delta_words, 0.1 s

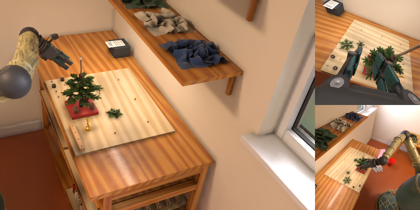R -342 1006 1591, 60 72 35, 51 0 -86, 39. Camera 2084, 7 61 79, 99 -12 0

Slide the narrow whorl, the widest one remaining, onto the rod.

R right 1 down 28 away 53 ccw 4
